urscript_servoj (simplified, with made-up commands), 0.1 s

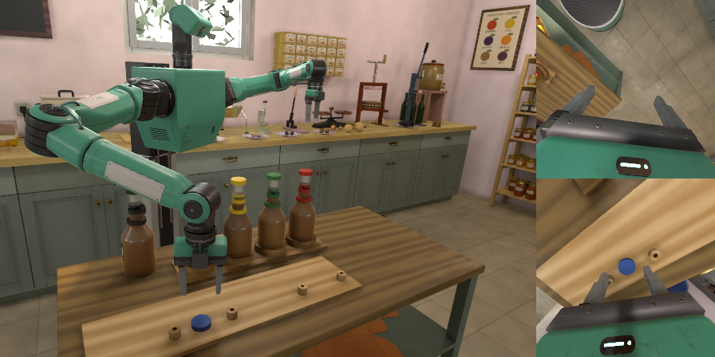R joints 72 76 -91 89 -94 71 -109, 526 -572 98, -1 0 -100, 85 53 -1, 65. L joints 117 74 -100 118 104 -100 45, 462 383 381, 0 0 -100, 0 100 0, 110. Torso joints 666. Base. Camera 929 -1141 578, -38 87 -30, 91 41 4
right: servoj([1.2505, 1.3272, -1.5879, 1.5471, -1.6396, 1.2461, -1.8994])
right: rq_move(104)
left: servoj([2.0353, 1.2866, -1.7477, 2.0658, 1.8132, -1.7442, 0.7894])
left: rq_move(0)
set_torso([0.666])
set_base([0.000, 0.000, 0.0000])

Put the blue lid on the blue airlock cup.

right: servoj([1.2049, 1.2886, -1.5955, 1.4628, -1.6354, 1.1826, -1.9294])
left: servoj([2.0355, 1.2877, -1.7477, 2.0669, 1.8133, -1.7446, 0.7894])
set_base([0.000, 0.000, 0.0004])
